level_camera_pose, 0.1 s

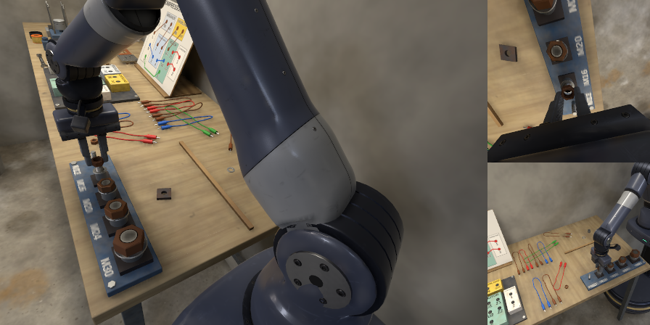R -285 402 497, -1 100 0, -79 -1 -61, 23. Base. Camera 483, 9 59 80, 99 -15 0
R429601374499600500421499439023 B500500500

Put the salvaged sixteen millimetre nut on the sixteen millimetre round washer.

R429601374499600500421499439000
